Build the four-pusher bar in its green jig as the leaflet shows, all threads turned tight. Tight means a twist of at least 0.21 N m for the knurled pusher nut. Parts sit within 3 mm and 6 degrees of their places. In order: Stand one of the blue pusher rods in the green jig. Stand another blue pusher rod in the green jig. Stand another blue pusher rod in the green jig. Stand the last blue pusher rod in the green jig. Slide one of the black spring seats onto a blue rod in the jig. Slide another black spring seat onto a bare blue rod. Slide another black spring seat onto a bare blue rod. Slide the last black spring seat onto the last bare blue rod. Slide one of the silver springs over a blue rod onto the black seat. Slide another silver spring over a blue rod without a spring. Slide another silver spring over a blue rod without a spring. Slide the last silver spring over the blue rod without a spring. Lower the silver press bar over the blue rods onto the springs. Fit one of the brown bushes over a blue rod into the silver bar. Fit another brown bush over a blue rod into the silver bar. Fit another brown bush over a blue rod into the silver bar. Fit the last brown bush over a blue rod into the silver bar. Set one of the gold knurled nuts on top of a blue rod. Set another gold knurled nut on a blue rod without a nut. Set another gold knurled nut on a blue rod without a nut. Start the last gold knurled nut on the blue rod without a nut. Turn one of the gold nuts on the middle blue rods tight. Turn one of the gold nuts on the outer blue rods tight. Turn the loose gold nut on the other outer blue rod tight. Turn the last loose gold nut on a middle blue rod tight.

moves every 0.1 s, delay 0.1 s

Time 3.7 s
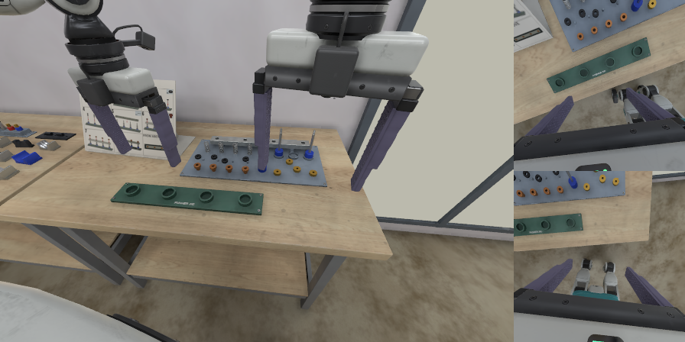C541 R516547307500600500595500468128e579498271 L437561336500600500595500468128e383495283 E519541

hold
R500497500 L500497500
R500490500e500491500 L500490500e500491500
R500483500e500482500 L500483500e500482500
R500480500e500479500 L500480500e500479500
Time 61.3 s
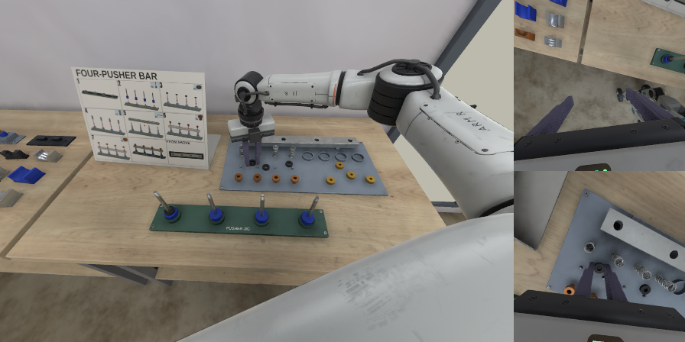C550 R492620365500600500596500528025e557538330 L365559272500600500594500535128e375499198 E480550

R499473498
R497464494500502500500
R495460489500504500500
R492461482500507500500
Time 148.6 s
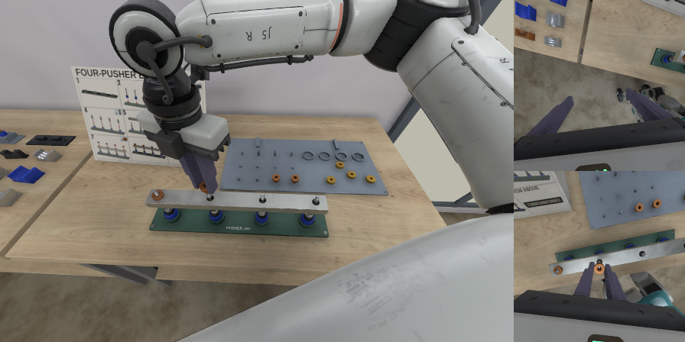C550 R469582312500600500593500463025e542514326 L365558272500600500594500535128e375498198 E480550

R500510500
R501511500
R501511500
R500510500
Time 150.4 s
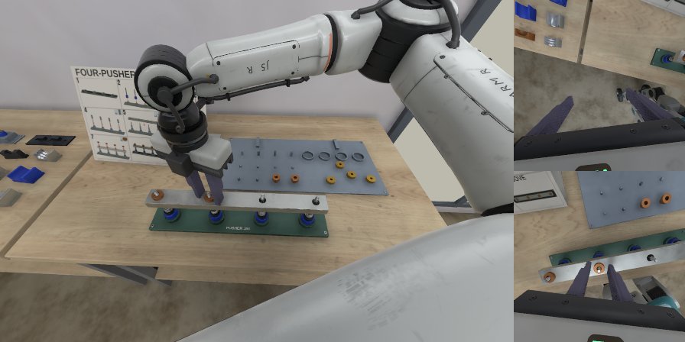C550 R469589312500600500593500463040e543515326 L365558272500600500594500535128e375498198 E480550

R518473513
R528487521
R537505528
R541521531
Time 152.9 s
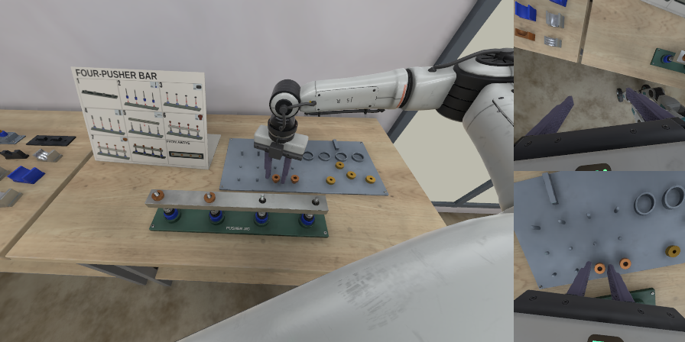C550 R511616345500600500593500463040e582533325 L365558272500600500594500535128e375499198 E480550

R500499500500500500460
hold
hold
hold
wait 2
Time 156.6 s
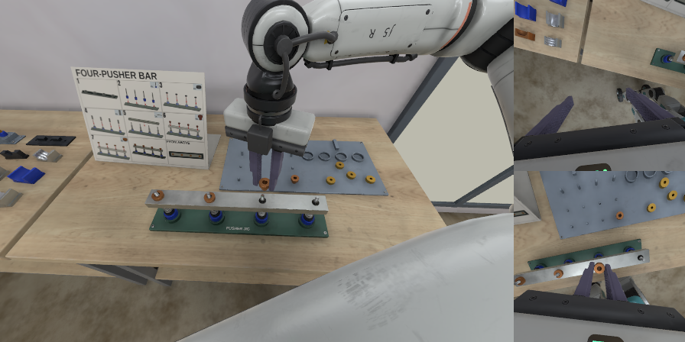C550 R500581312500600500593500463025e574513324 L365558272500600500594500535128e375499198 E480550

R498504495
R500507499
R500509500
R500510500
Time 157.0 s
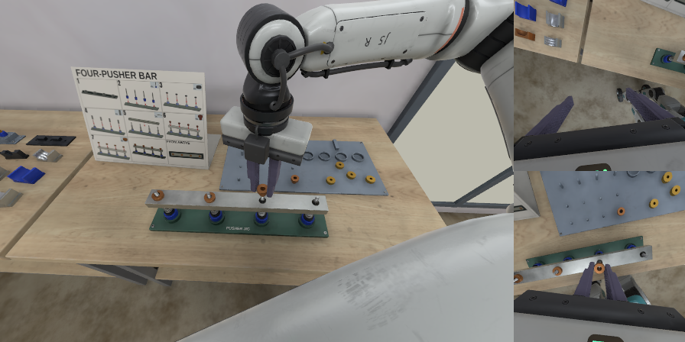C550 R499584311500600500593500463025e573514325 L365558272500600500594500535128e375499198 E480550

R500511499
R500511500
R500510500
R500510500
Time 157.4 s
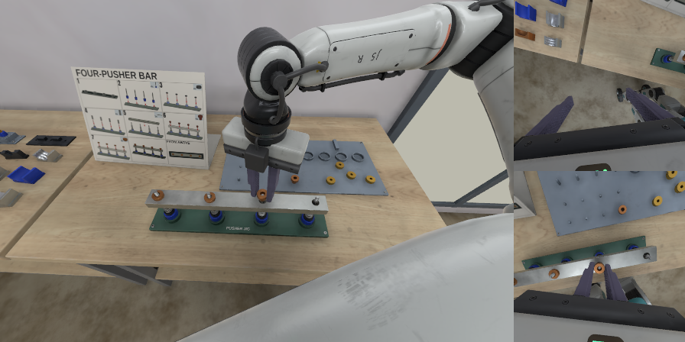C550 R499589311500600500593500463025e573517325 L365558272500600500594500535128e375499198 E480550

R500511500e498501500
R500509500e499501500
R500506500
hold
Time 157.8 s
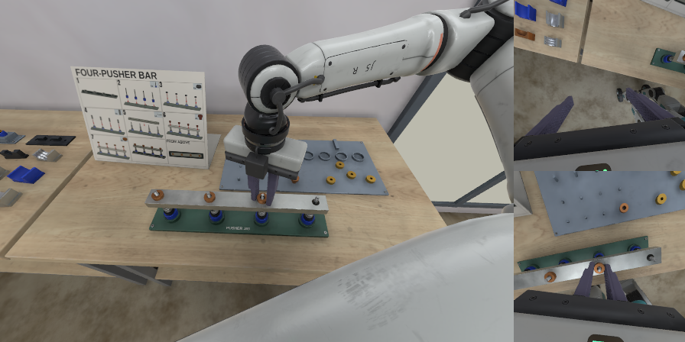C550 R500592311500600500593500463025e573517326 L365558272500600500594500535128e375499198 E480550

hold
hold
R500500500500500500515
hold
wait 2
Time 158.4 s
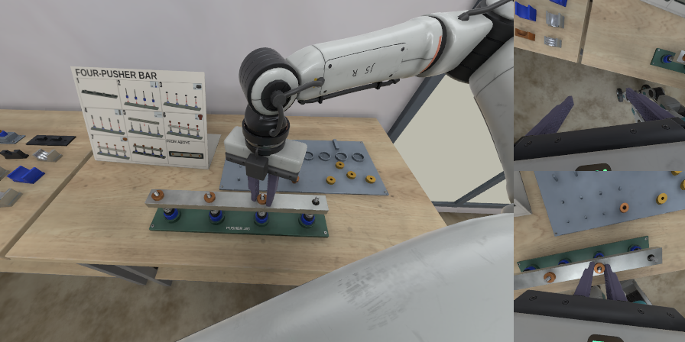C550 R500592311500600500593500463040e573518326 L365558272500600500594500535128e375499198 E480550

hold
hold
R501493502
R504480505
R510477511
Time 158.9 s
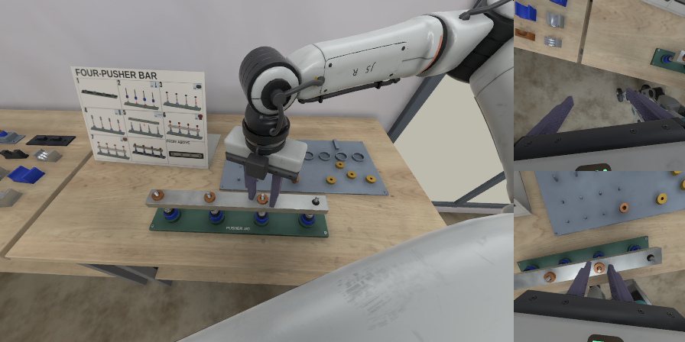C550 R500590312500600500593500463040e574516325 L365558272500600500594500535128e375499198 E480550

R517486520
R524502530
R529517536
R532528539e528516491
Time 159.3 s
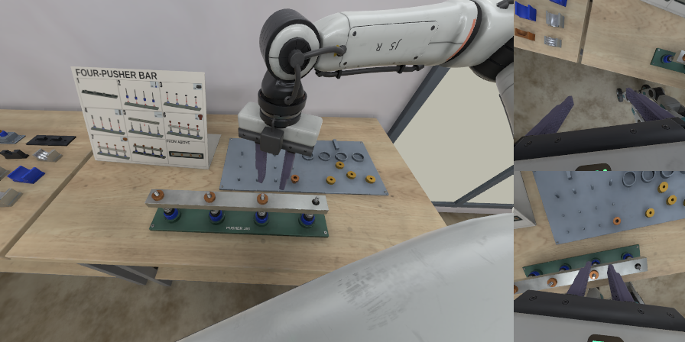C550 R508587322500600500593500463040e585519322 L365558272500600500594499535128e375499198 E480550

R532534539
R529533536
R525529530
R519522523
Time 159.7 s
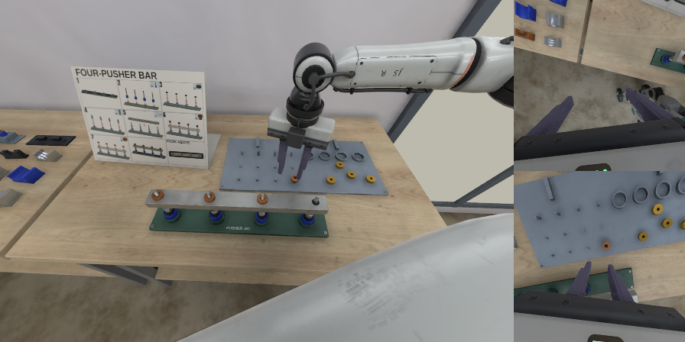C550 R522601338500600499593500463040e594527319 L365558272500600500594499535128e375499198 E480550

R513515516
R508508510
hold
hold
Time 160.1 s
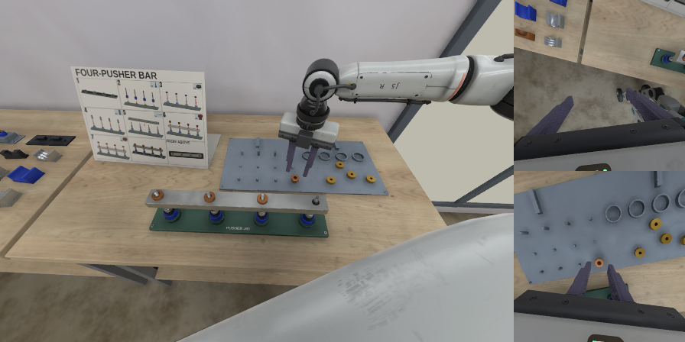C550 R527606345500600500593500463040e596529318 L365558272500600500594500535128e375499198 E480550

hold
hold
hold
R499512499
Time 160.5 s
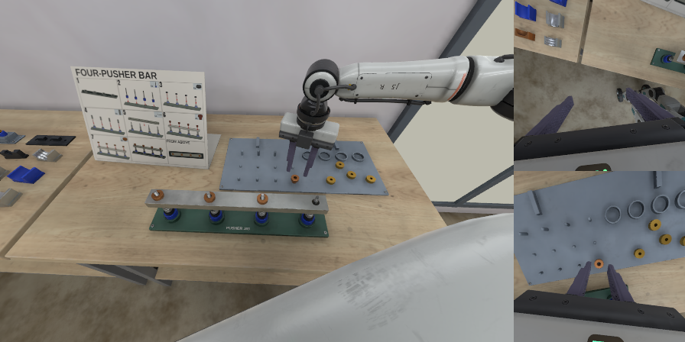C550 R527606345500600500593500463040e596529318 L365558272500600500594500535128e375499198 E480550

R498522499
R499522499
R500515500
R500508500
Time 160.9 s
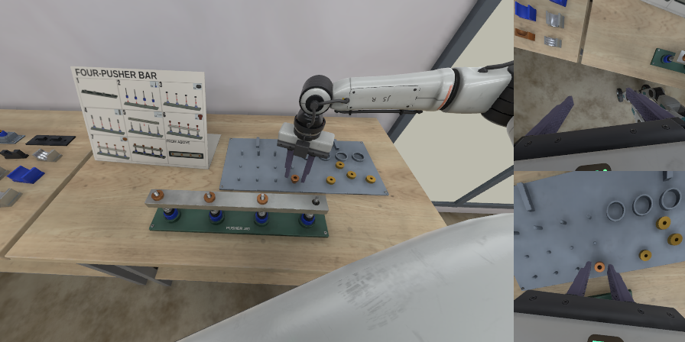C550 R526615344500600500593500463040e595532319 L365558272500600500594500535128e375499198 E480550

hold
hold
hold
R500499500500500500460
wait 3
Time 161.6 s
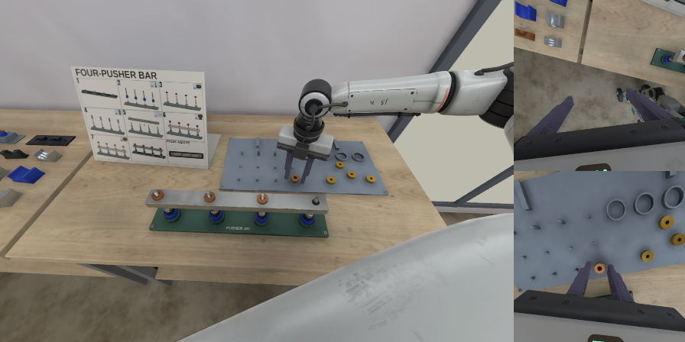C550 R526615344500600500593500463040e595532319 L365558272500600500594500535128e375499198 E480550

hold
hold
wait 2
R500493500
R500481500e500489499
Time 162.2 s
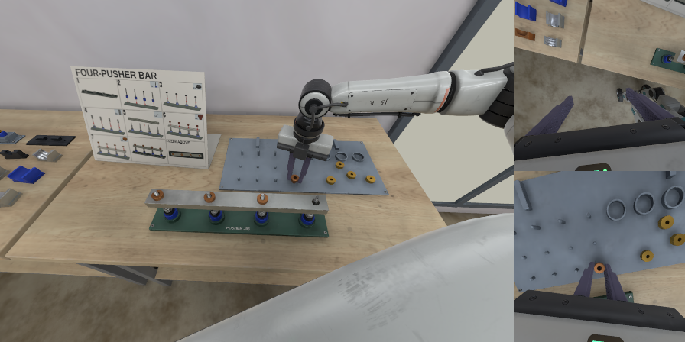C550 R526615344500600500593500463025e595532319 L365558272500600500594500535128e375499198 E480550

R501469497
R504463491
R507459484
R509456478
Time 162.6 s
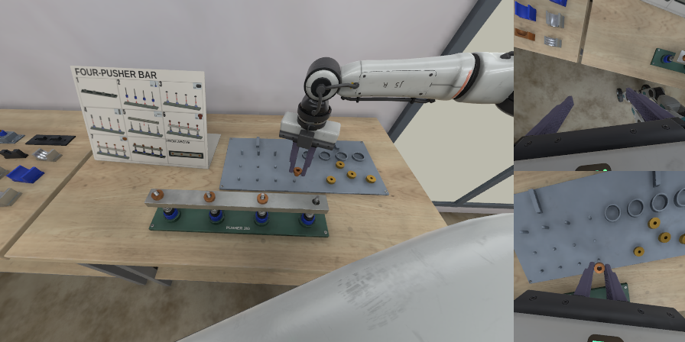C550 R527601342500600500593500463025e599525316 L365558272500600500594500535128e375498198 E480550

R510454474
R511452472
R510452471e510483488
R507454470
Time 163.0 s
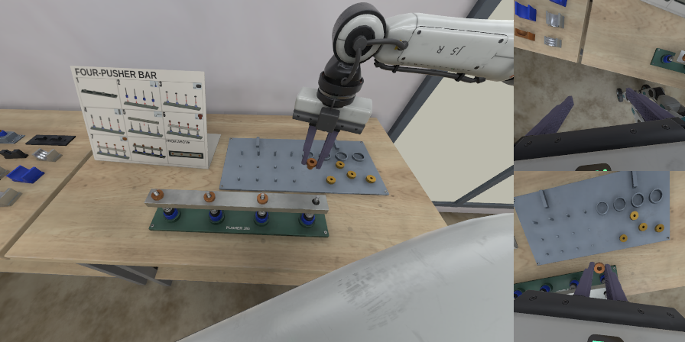C550 R532580330500600501593501463025e605519310 L365558272500600500594500535128e375498198 E480550

R504459473
R501465477
R498475481
R496487485
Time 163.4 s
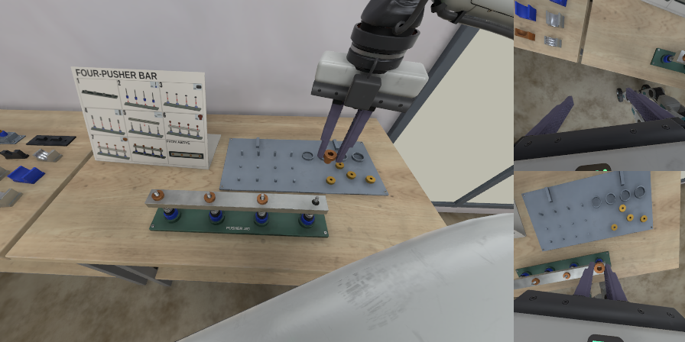C550 R533563319500600501593501463025e605514308 L365558272500600500594500535128e375499198 E480550

R496504488
R497523491
R498534495
R498535497e504510500
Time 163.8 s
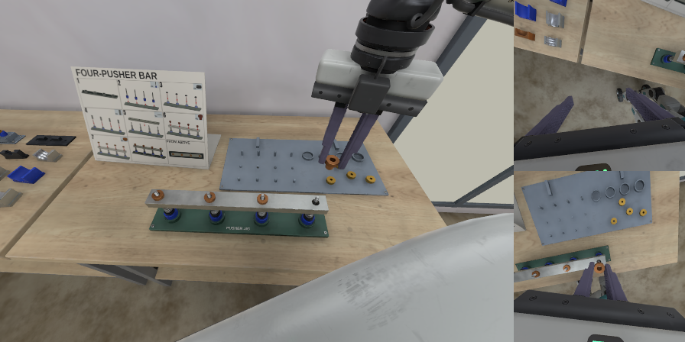C550 R532568314500600500593500463025e605517309 L365558272500600500594500535128e375499198 E480550

R499530498
R500521500
R500512500
R500505500
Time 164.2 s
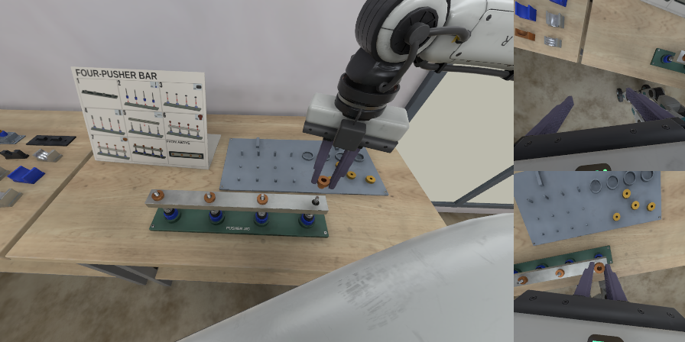C550 R532580314500600500593500463025e606520309 L365558272500600500594500535128e375499198 E480550

hold
hold
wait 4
R497500493
R495501488
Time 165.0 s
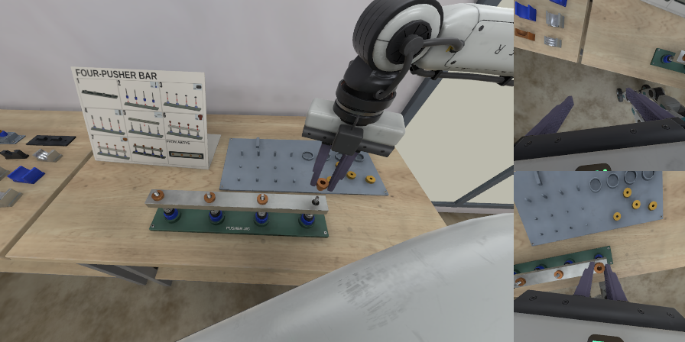C550 R532581314500600500593500463025e606520309 L365558272500600500594500535128e375499198 E480550

R496503490
R498505495
R500507499
R500509500
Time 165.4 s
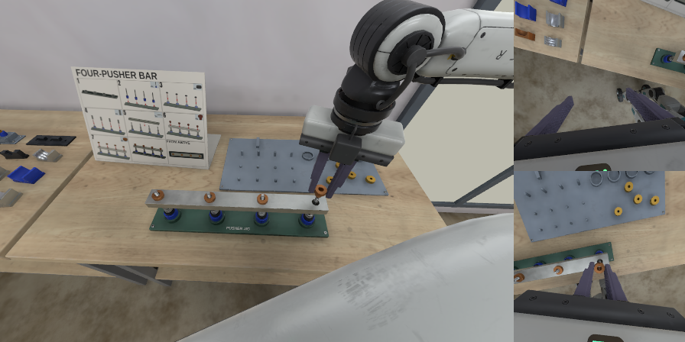C550 R530582310500600500593500463025e605520310 L365558272500600500594500535128e375499198 E480550

R500510500
R501510500
R501510500
R500510500
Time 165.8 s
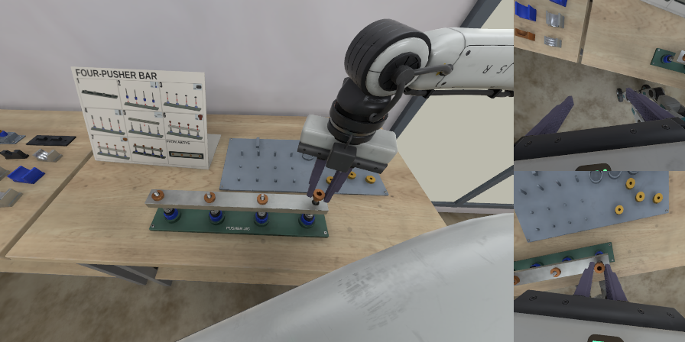C550 R530587310500600500593500463025e605522310 L365558272500600500594500535128e375499198 E480550

R500511500
R500512500
R500509500
R500506500
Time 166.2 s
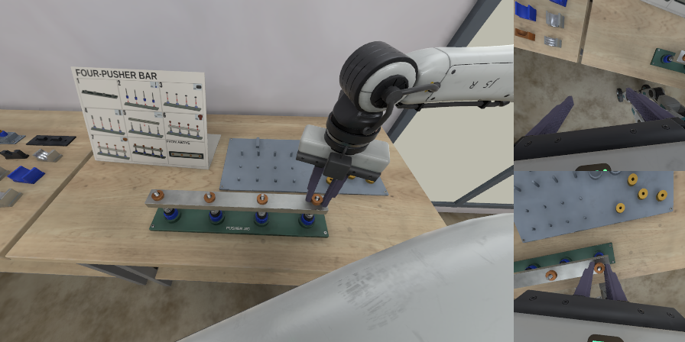C550 R530592310500600500593500463025e605524310 L365558272500600500594500535128e375499198 E480550

hold
hold
R500501501500501500515
hold
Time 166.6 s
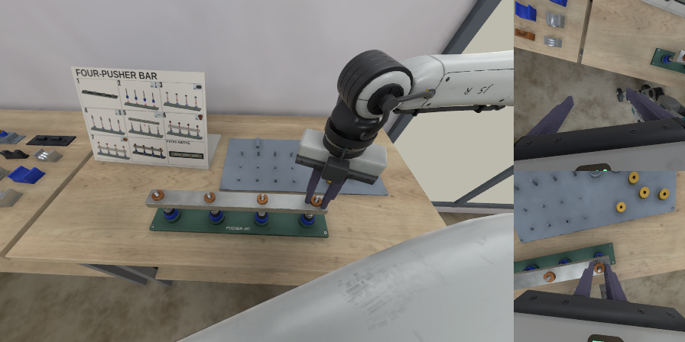C550 R530592310500600500593500463025e605524310 L365558272500600500594500535128e375499198 E480550

R500501500500500500500
hold
hold
hold
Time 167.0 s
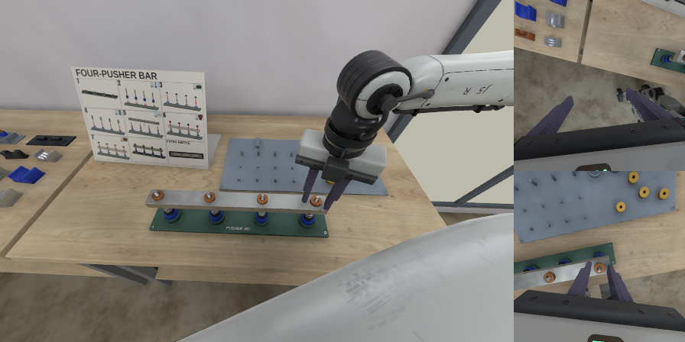C550 R530593310500600500593500463040e605524310 L365558272500600500594500535128e375499198 E480550

R500497501
R502487502e501493497
R504478505e504489494
R509481511e507495492
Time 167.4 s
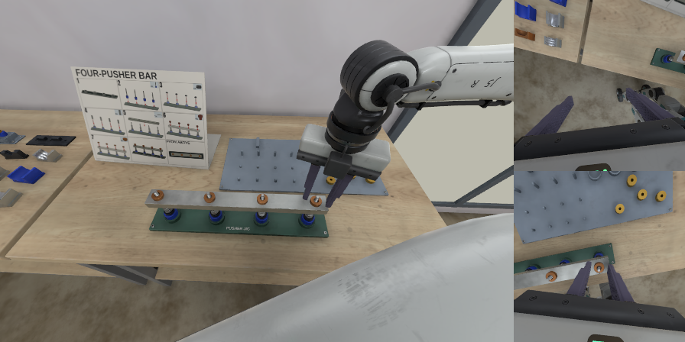C550 R531587311500600500593500463040e606521309 L365558272500600500594500535128e375499198 E480550

R514489519
R520503527
R524516533
R526526535
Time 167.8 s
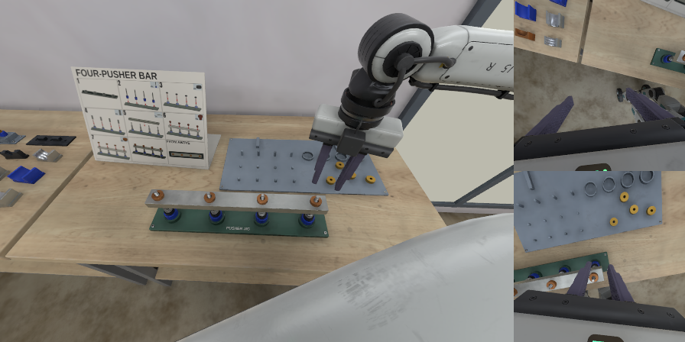C550 R539588322500600499593500463040e612525304 L365558272500600500594500535128e375499198 E480550

R526530535
R525531534
R523531532
R520527527
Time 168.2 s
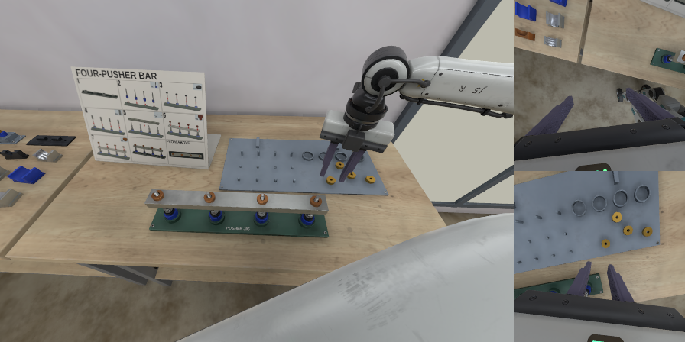C550 R550602337500600499593500463040e616531301 L365558272500600500594500535128e375499198 E480550

R516521522
R511514515
R507509510
R504505505
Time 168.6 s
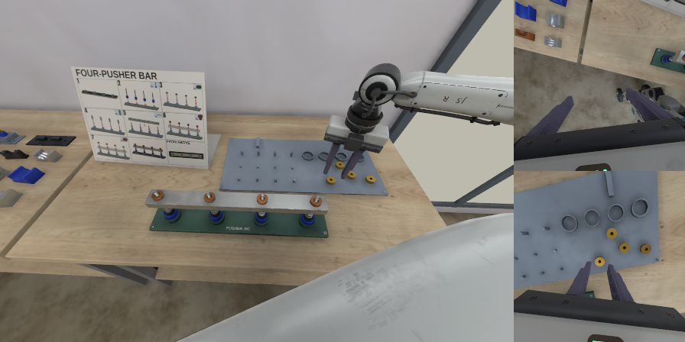C550 R556609344500600500593500463040e616532301 L365558272500600500594500535128e375499198 E480550

hold
hold
hold
hold
R498512500
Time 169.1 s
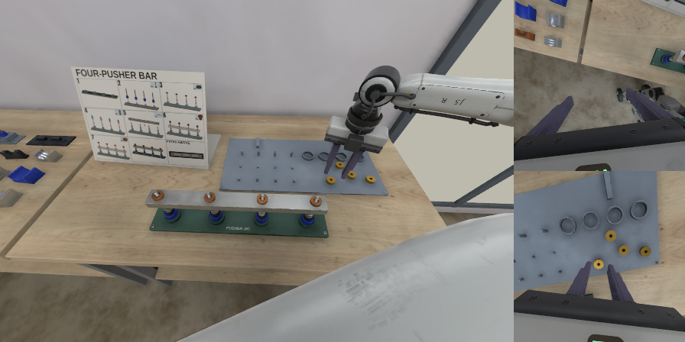C550 R556609345500600500593500463040e616532301 L365558272500600500594500535128e375499198 E480550

R497524499
R498524499
R500517500e498501501
R500509500e499499501
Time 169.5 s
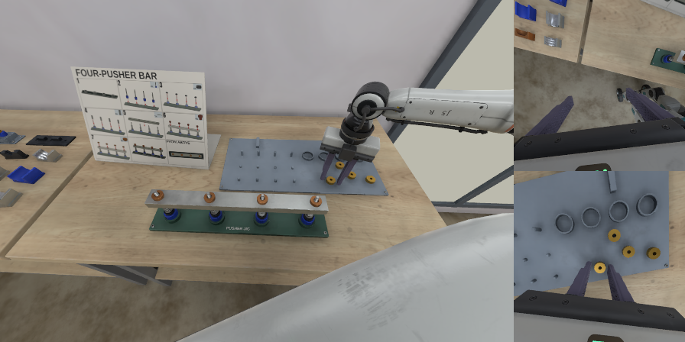C550 R555618344500600500593500463040e615534302 L365558272500600500594500535128e375499198 E480550

Re500499500
R500500500
hold
R500500499500500500460
hold
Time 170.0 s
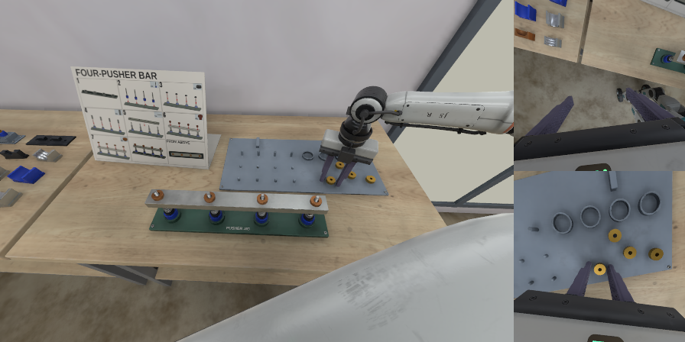C550 R555619345500600500593500463040e615534302 L365558272500600500594500535128e375499198 E480550

R500500500
hold
hold
hold
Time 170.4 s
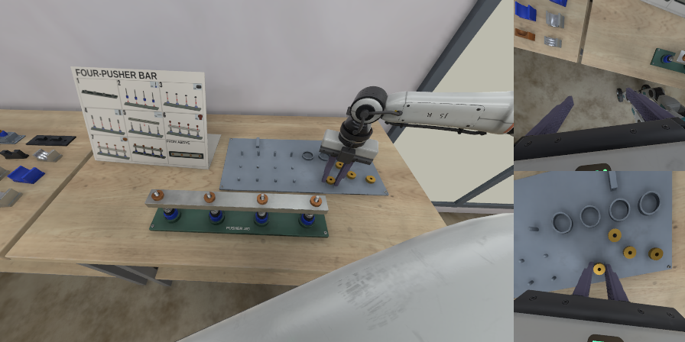C550 R555619345500600500593500463027e615534302 L365558272500600500594500535128e375499198 E480550

R499499500
R492491498
R481482496
R467479493
R456480490
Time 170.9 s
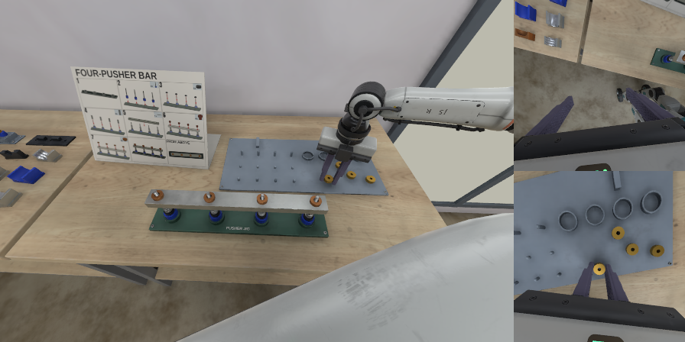C550 R549614343500600500593500463027e611532306 L365558272500600500594500535128e375499198 E480550

R449482488e470488527
R446484488
R443485487
R442485487
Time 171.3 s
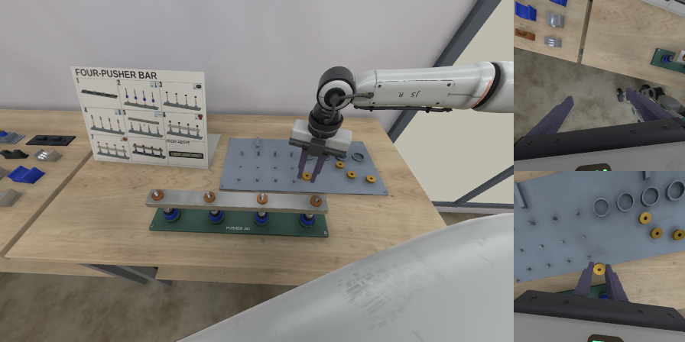C550 R527606338501600500593499463027e595527318 L365558272500600500594500535128e375498198 E480550

R442485487
R442485487e449488519
R442486487e446488515
R442485487e447489510
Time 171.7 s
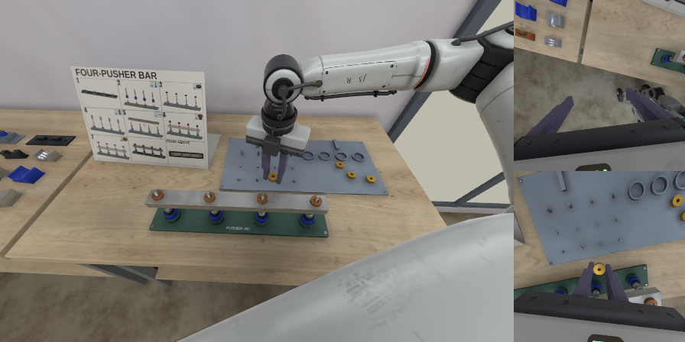C550 R501600332501600500593499463027e571523327 L365558272500600500594500535128e375498198 E480550

R442485486
R442485487
R442485487
R442485487
